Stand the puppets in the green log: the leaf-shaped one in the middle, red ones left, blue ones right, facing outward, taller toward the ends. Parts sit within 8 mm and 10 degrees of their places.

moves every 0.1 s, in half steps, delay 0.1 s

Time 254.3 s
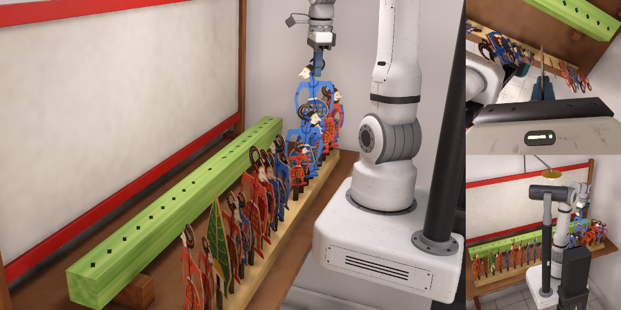C522 R568577604500600500493500600002e590490518

R453480525500576500500
R460482534500576500500
R464484545500576500500
R469484556500576500500
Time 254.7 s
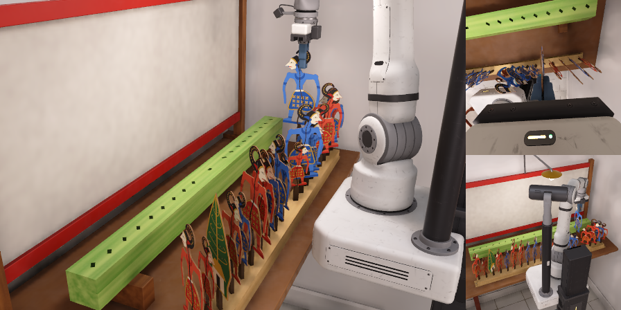C522 R558572609501600500546499589002e588491524

R475484563500576500500
R477484569500576500500
R479482569500576500500
R480484572500576500500
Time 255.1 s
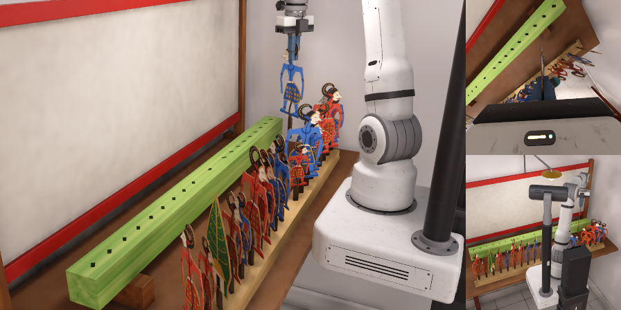C522 R552569622501600500586499551002e583494536

R480484572502576501500
R480484572502574501500
R480484572500574500500
R479488574500576500500
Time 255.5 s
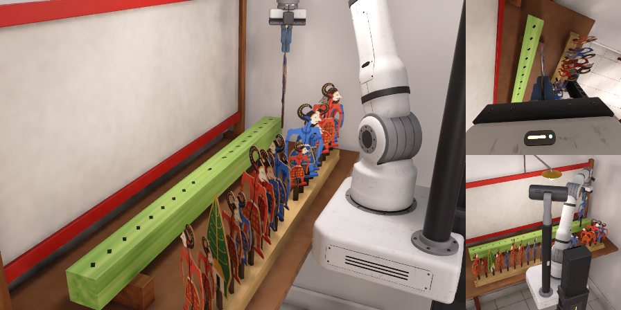C522 R548565638500600500600500499002e578500550

R479494574500576500500
R480498572500576500500
R480504570500574500500
R481510564501566498500
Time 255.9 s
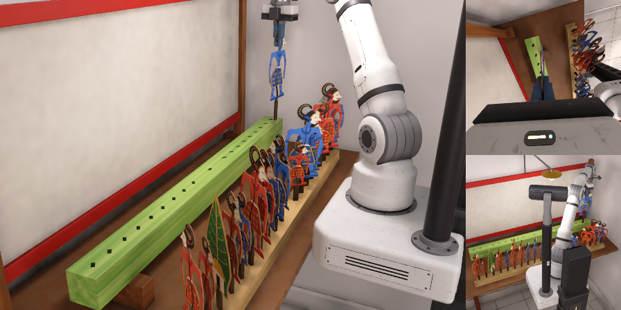C522 R543564655500600499580500440002e573510566

R484512552501556498500
R488510534500540500500
R494506522502524501500
R498502510502510501500
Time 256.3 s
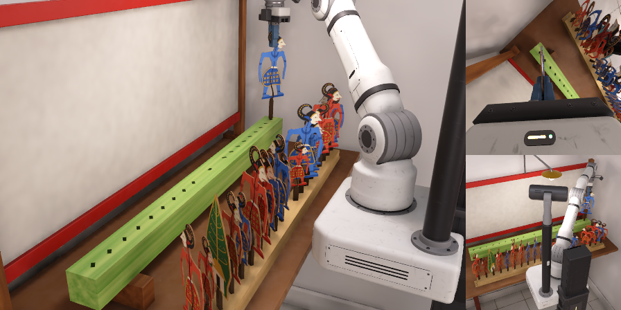C522 R540566664500600499555499417002e569521578

hold
R500500500
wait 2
R502500505
R502500510
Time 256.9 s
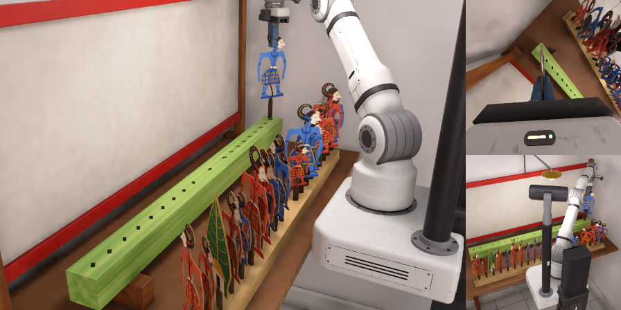C522 R540566666500600500552500414002e569523579

R503500512
R504500511
R504500511
R502502510
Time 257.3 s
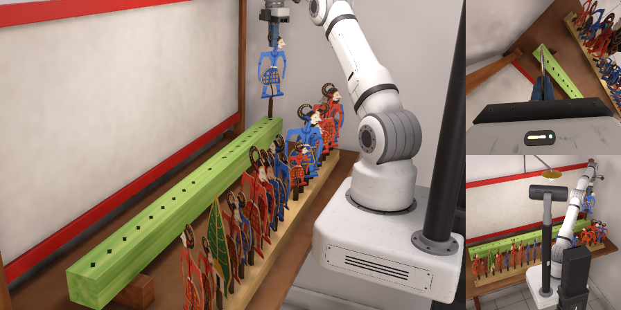C522 R540566668500600500552500414002e569526581

R502502510
R501506507
R502508505
R502510501
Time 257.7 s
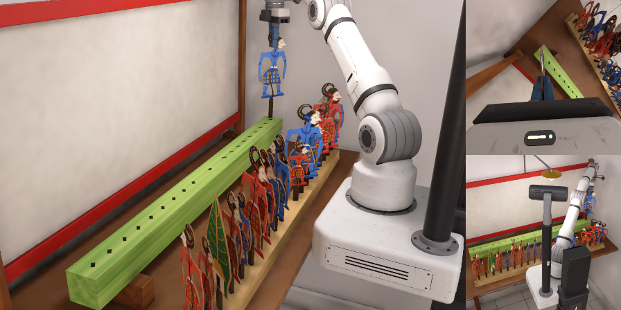C522 R540567670500600500552500414002e568528584

R501510498
R500510500
R500512500
R500512500
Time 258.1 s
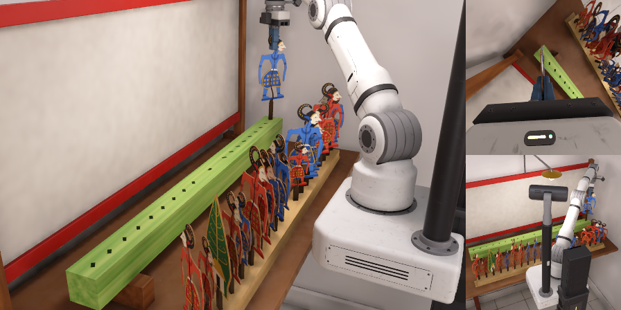C522 R541570670500600500552500414002e568528583

R501510498
R501510498
R500510500
R500512500
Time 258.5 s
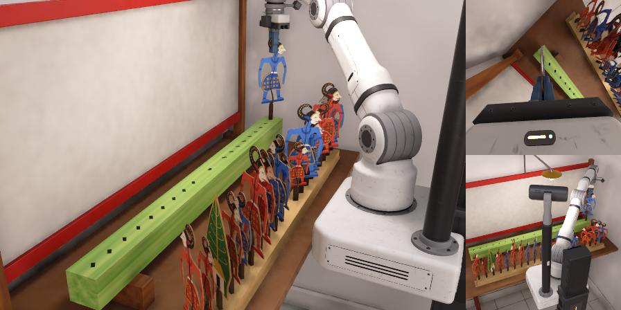C522 R541572670500600500552500414002e569527582

R500512500
R500510500
R500510500
R500512500
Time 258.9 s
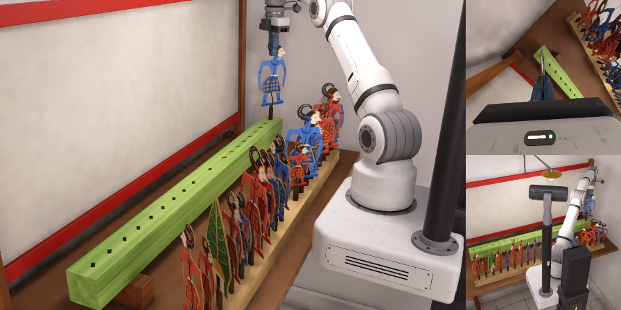C522 R541575670500600500552500414002e569526582

R500508500
hold
R501500498
hold
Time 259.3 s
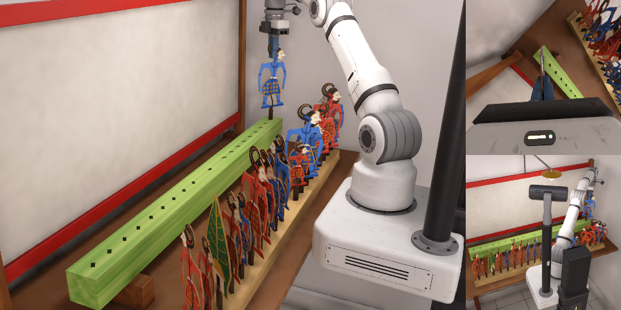C522 R541576670500600500552500414002e569526582

hold
R500498500500502500520
hold
R500500500
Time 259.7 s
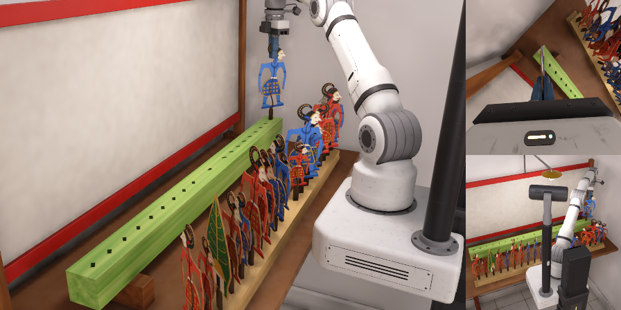C522 R541576670500600500551500414002e569526582

hold
hold
hold
hold
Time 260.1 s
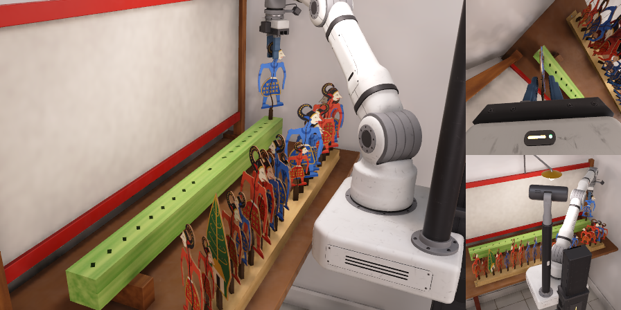C522 R541577670500600500551500414022e569526582

hold
hold
R500496500
R500486500500498500500
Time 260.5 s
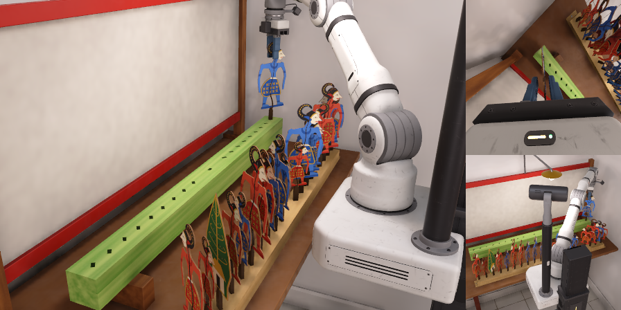C522 R541577670500600500551500414022e569526582

R500470500
R502450501500498500500
R498436499
R485438491
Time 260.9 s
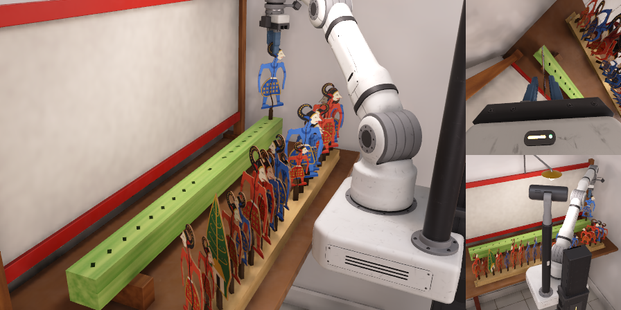C522 R541570670500600500552500415022e569527583

R468448478
R459452461500496500500
R457456445500492500500
R467466423500488500500
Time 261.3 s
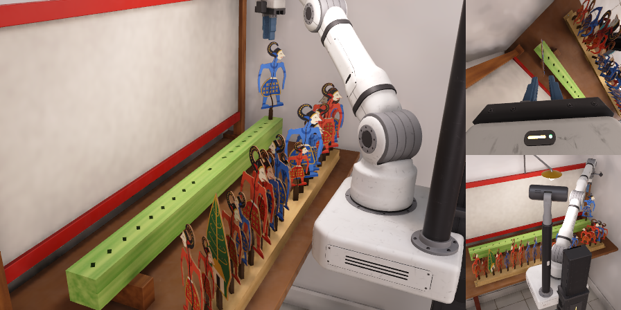C522 R535559666500600500553500415022e565529583

R480480407500484500500
R490496394500478500500
R497508388500476500500
R498518382497474501500
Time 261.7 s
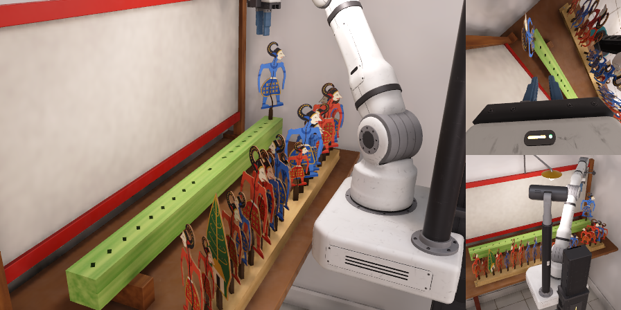C522 R530554648500600500563500422022e567510564

R501522375497472501500
R503526371500470500500
R503526371500470500500
R502526373498472499500
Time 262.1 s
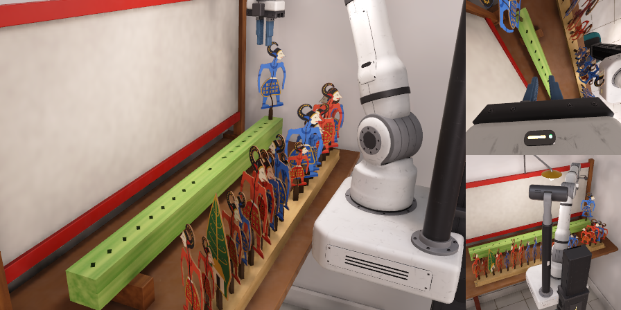C522 R529559622500600501577500437022e575497540

R501526375498472499500
R499524374498470499500
R496522370498470499500
R494522371497472501500
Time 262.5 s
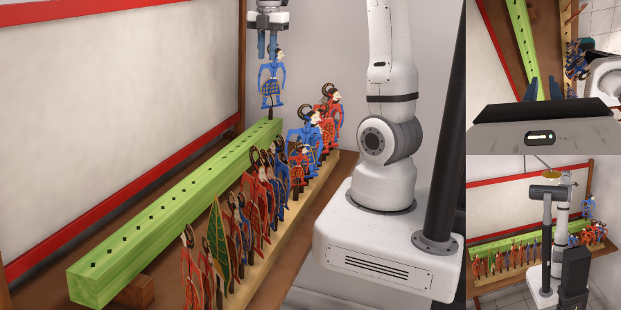C522 R529564595500600501589500455022e584491521

R491520372497472501500
R489518371498472499500
R487518372498472499500
R484518373498470499500
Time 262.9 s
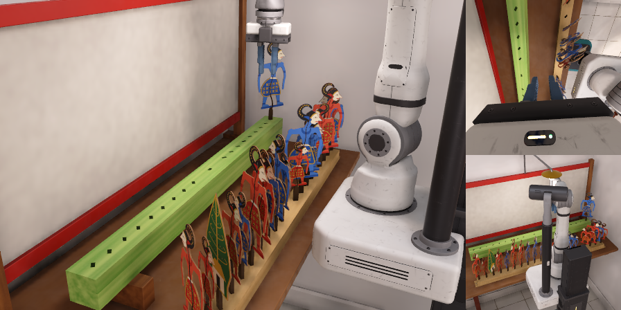C522 R528568571500600500596500472022e595490507

R484516373497470501500
R482516373497472501500
R482516373498472499500
R482516373498472499500
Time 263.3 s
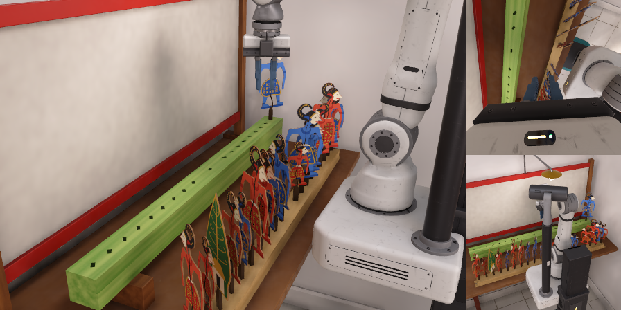C522 R524572541500600501600500496022e606490503

R482516373497472501500
R482516373497472501500
R480516372498472499500
R480516372498472499500
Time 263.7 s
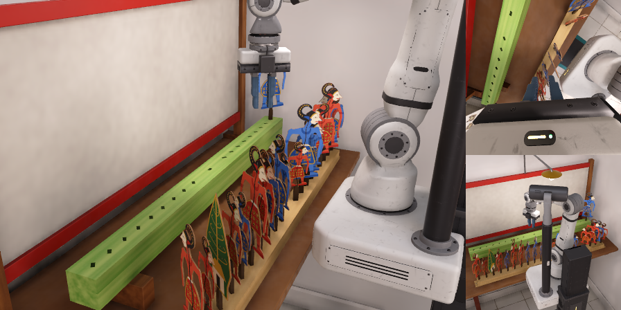C522 R521576517500600501599500514022e609491507

R480516373498472499500
R483516384498474499500
R484516402497478501500
R486510430497484501500
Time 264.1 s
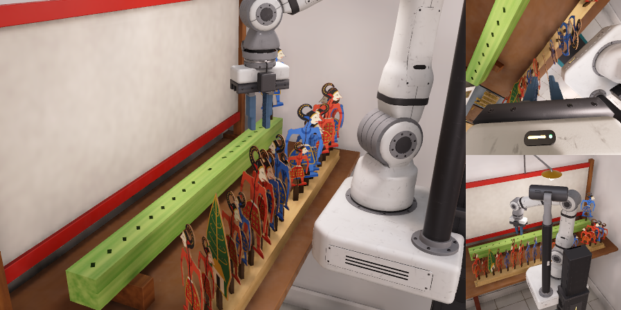C522 R517580488501600501593499537022e601490510

R492504456498490499500
R495502478
hold
hold
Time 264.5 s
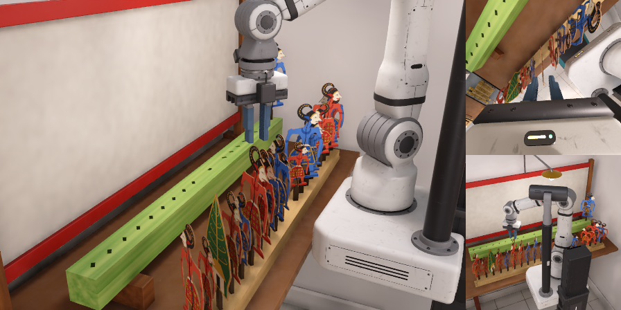C522 R515582478501600501590499544022e596490509

hold
hold
R496532500
R493566501499502502500
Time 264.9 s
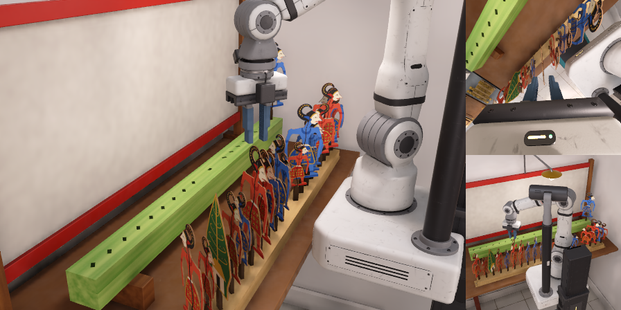C522 R515582477500600500590499544022e596490509

R493584501
R496576500
R500548500
hold
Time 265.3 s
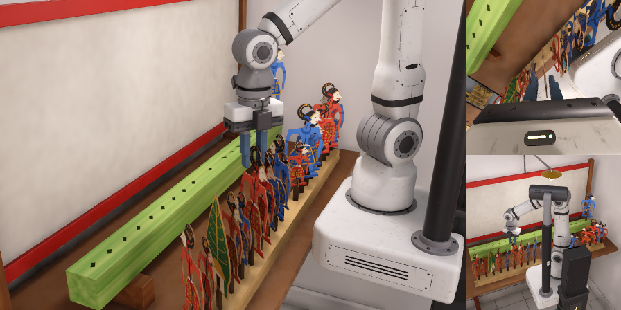C522 R514595478500600500590500543022e588490506

hold
hold
R500500500500500500478
hold
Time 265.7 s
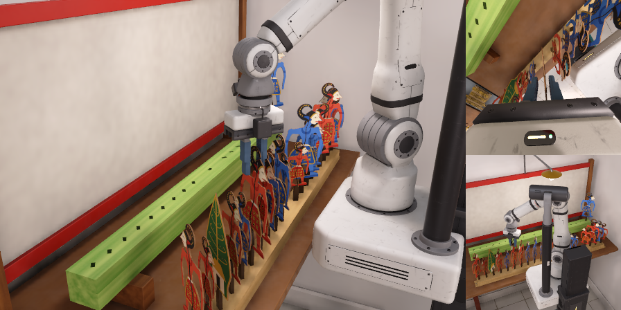C522 R514599478500600500590500543022e587490506

hold
hold
hold
hold
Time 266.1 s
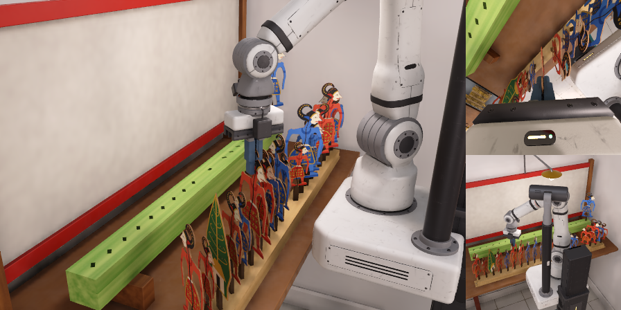C522 R514599478500600500590500543002e587490506

R500496500
R500484500
R500466500
R503442499
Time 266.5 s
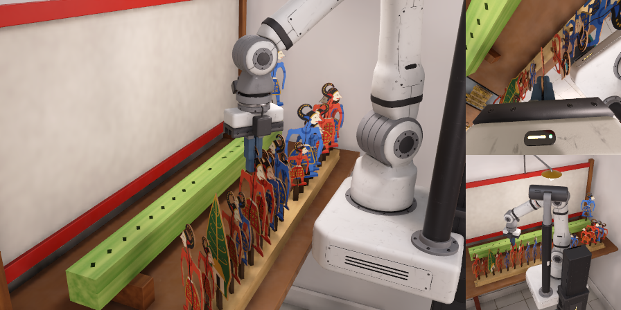C522 R514597478500600500590500543002e588490506

R501424503
R486422526
R467432553
R445448571498502499500
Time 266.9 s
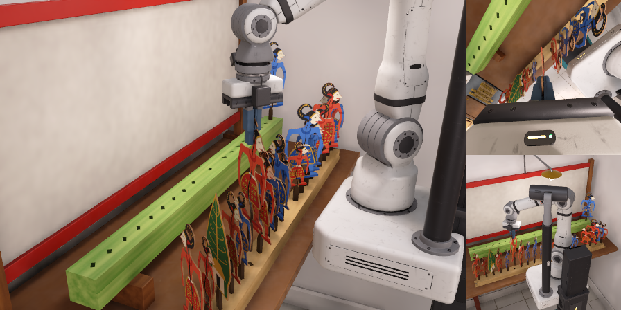C522 R512582481500600500590500543002e594490509

R431458572500504500500
R419464542502506501500
R411466501502506501500
R402468459502508501500
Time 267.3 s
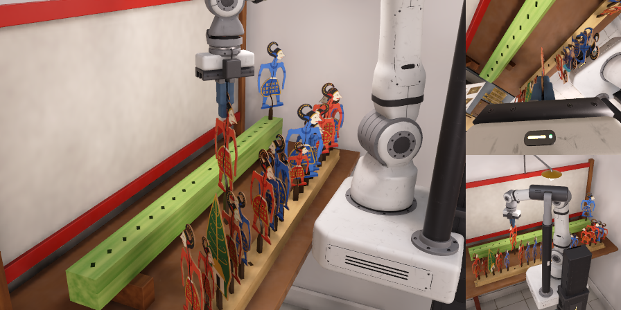C522 R497573492500600499592500540002e588490507

R400470431500510500500
R400472416500512500500
R403474410500512500500
R404478407500510500500
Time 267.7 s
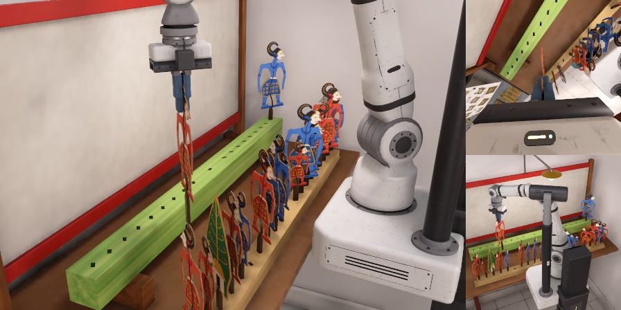C522 R479567480501600500594499534002e568493502

R405482405499510502500
R405490405499512502500
R407498406499512502500
R412508410497510501500
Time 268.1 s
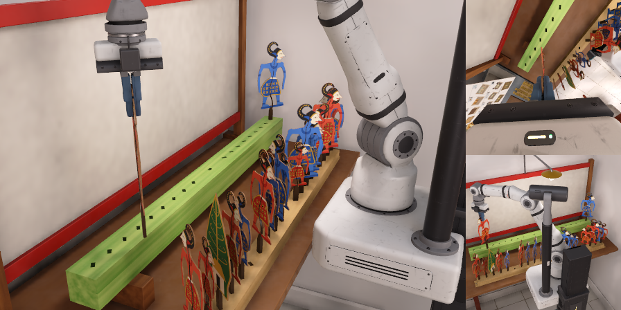C522 R458563461500600501597499526002e546503491

R424516422497508501500
R446516446500506500500
R467510467500504500500
R485504484499502502500
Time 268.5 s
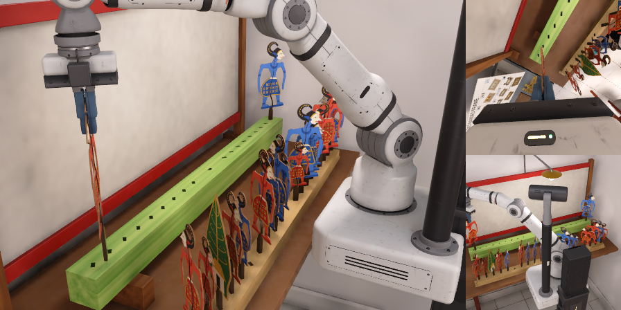C522 R442566444501600500598499520002e528519480

R495500496
hold
hold
R499500502
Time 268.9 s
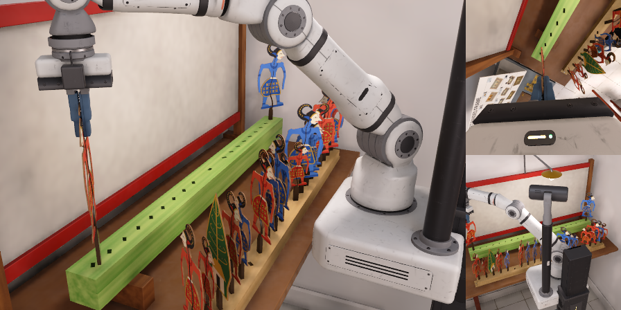C522 R440566443500600500598500519002e525522479

R496500503
R491500505
R489500504
R489500504
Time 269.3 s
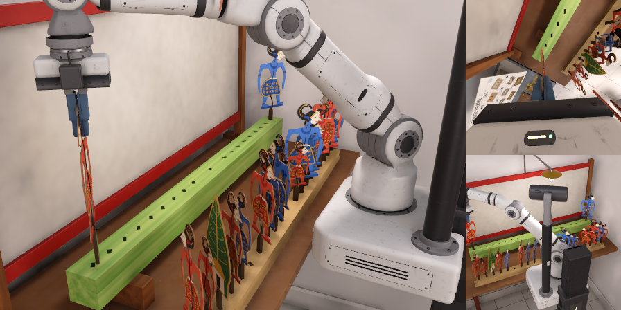C522 R439567443500600500598500519002e524523479

R491500505
R490502507
R491502505
R492504503
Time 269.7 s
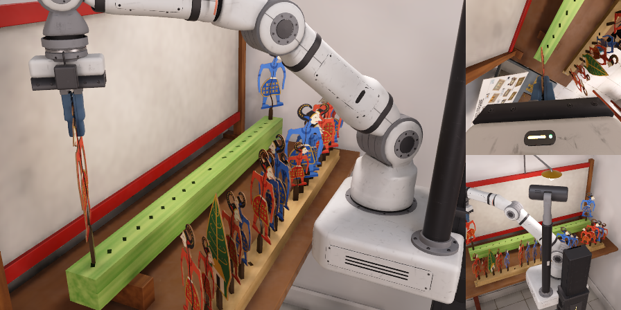C522 R437567444500600500598500519002e522525479

R496508503
R499510502
R500510500
R501510498
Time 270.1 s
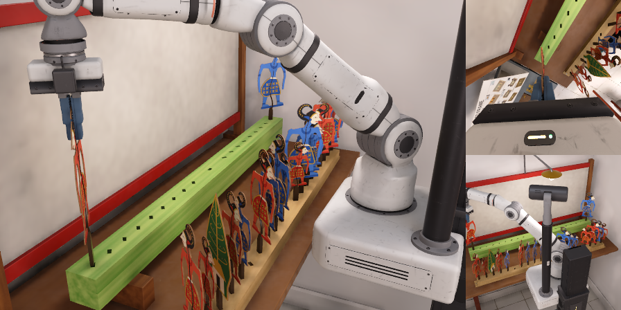C522 R436569445500600500598500519002e522526479

R500512500
R502510501
R502510501
R500510500
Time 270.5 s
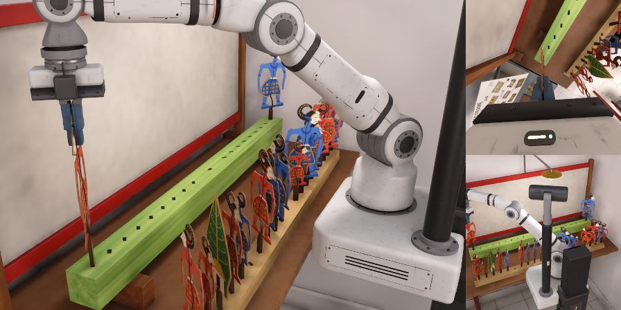C522 R436571445500600500598500519002e522525479

R500512500
R500512500
R500510500
R500510500
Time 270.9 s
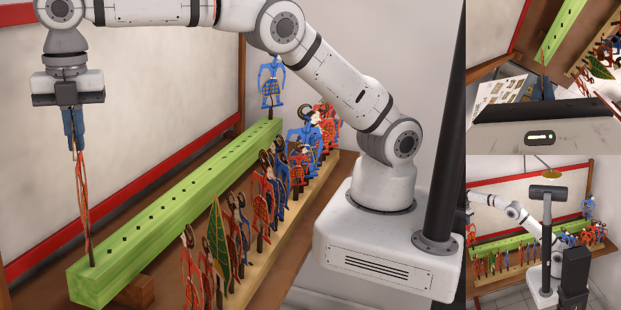C522 R436573445500600500598500519002e522525479

R500512500
R500512500
R500510500
hold
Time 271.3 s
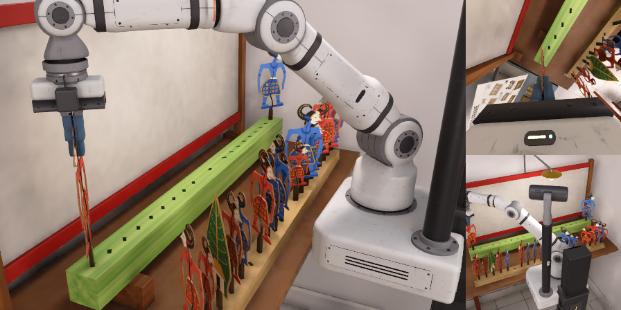C522 R436576445500600500598500519002e523525479

hold
hold
R500500500500500500520
hold
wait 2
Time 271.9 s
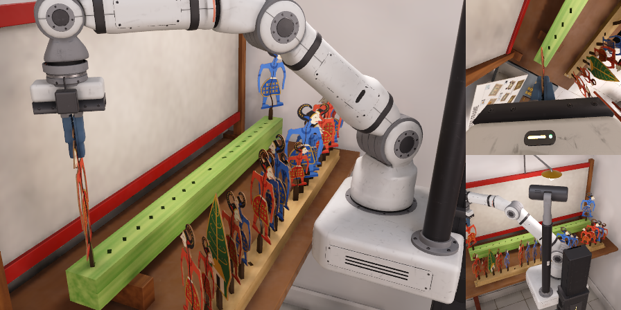C522 R436577445500600500598500519005e523525479

hold
hold
hold
hold
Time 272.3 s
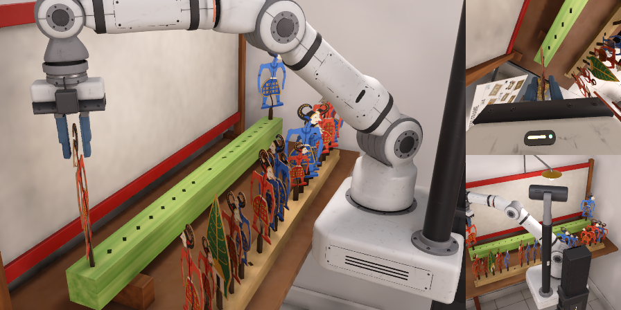C522 R436577445500600500598500519022e523525479

hold
hold
hold
R500496500
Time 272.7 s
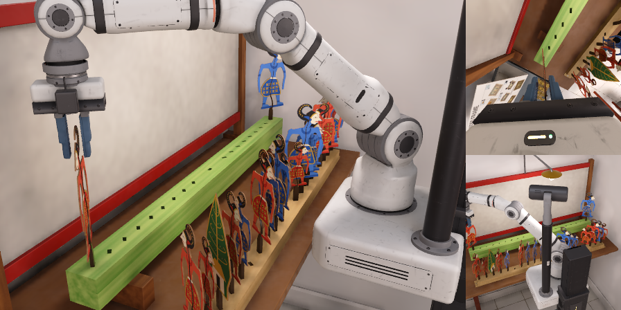C522 R436577445500600500598500519022e523525479

R500484500
R500468500
R500442500
R499424502
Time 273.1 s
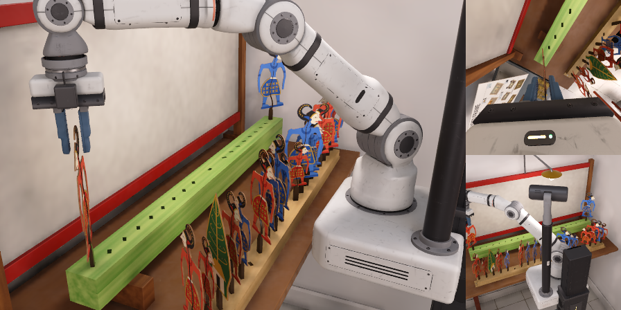C522 R436573445500600500598500519022e522525479

R501428512500496500500
R507444523500492500500
R520458538500486500500
R536468550500480500500
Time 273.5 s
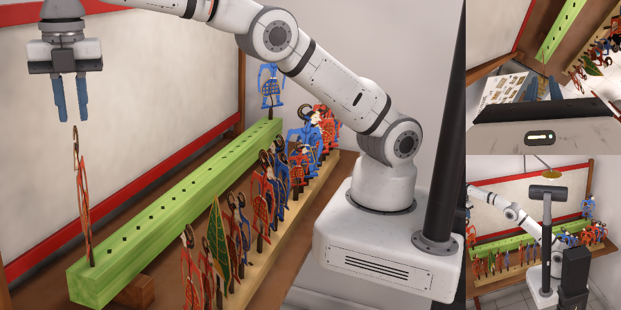C522 R436561446500600500598500521022e520528479

R553486562500476500500
R565502570500474500500
R576512579500470500500
R584516585500468500500
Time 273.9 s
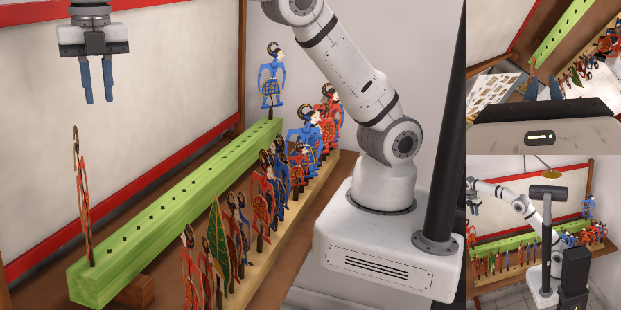C522 R446556459500600500593500538022e534511488

R591520589500466500500
R592524591500464500500
R594526592501464498500
R594526592501464498500
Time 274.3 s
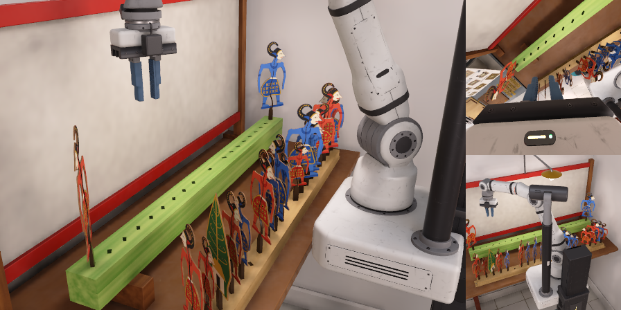C522 R463560475500600499582501557022e556497499

R593524590500464500500
R593524590502466501500
R592524591503466499500
R592526591501464498500
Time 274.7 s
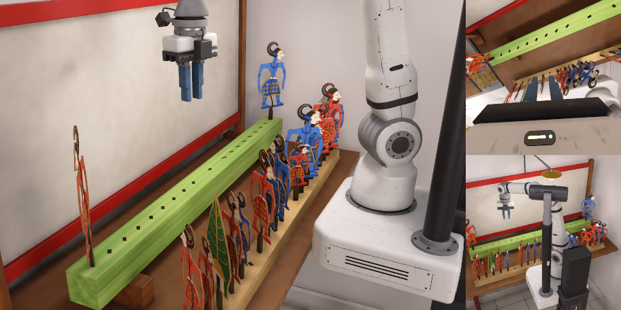C522 R485566497499600499562501578022e577491506

R590526591501464498500
R592524591500464500500
R592524591500464500500
R591524593503464499500
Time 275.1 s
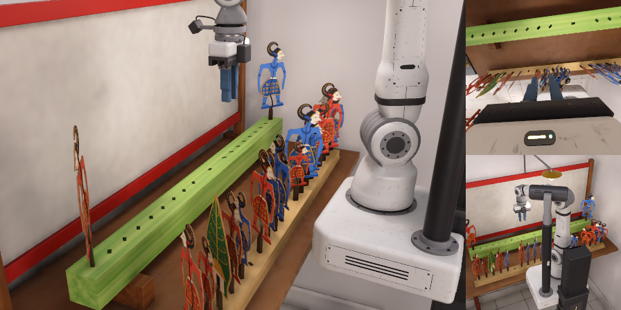C522 R504571516500600499539501592022e595490508

R589524592503464499500
R589524592503466499500
R591524593501466498500
R589524592501464498500
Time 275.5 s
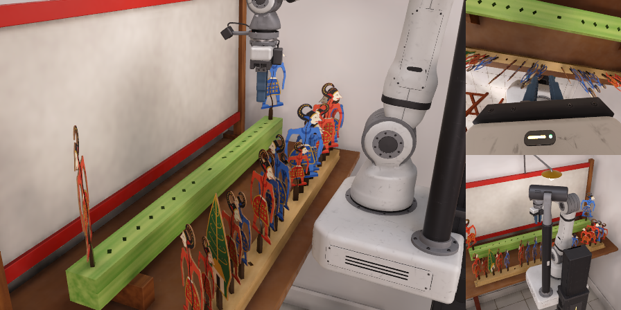C522 R524576536499600500514501599022e607491503

R589524592503464499500
R589524592503466499500
R580520584502468501500
R568518572501472498500
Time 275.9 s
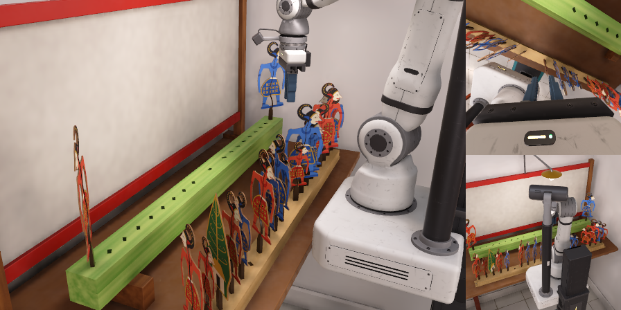C522 R541581552500600500492500600022e608491495

R548512553501480498500
R529506533503488499500
R512502517
hold
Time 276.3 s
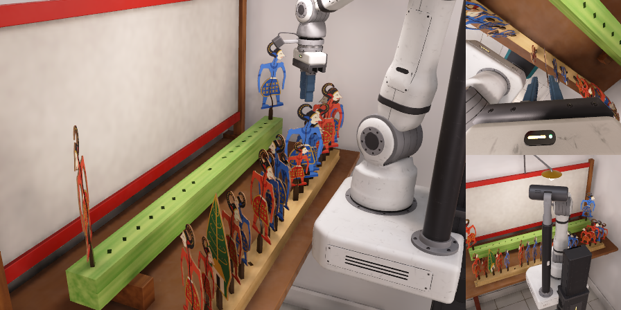C522 R554585565499600499474501597022e603491494

hold
R499500502
hold
hold
R498532504
